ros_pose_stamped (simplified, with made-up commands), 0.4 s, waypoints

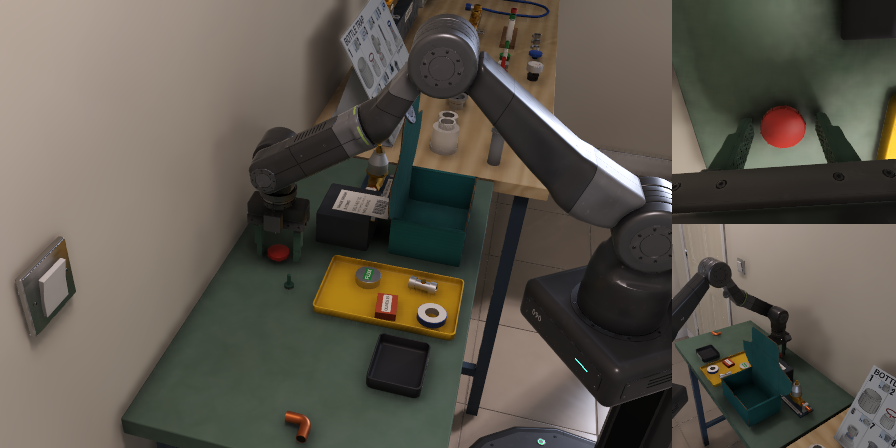R 557 -398 19, 0 0 -100, -82 57 0, 63. Base. Camera 902 676 887, -32 -75 -58, -93 37 4
pose: {position: {x: 0.5566, y: -0.3982, z: 0.0192}, orientation: {x: 0.464, y: -0.886, z: -0.002, w: 0.001}}
gripper: {position: 0.0631}
base: {forward: 0.0000, left: 0.0000, turn_left: 0.000}

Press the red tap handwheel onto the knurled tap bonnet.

pose: {position: {x: 0.5565, y: -0.3983, z: 0.0183}, orientation: {x: 0.464, y: -0.886, z: 0.001, w: -0.001}}
gripper: {position: 0.0321}
base: {forward: 0.0001, left: 0.0001, turn_left: 0.000}
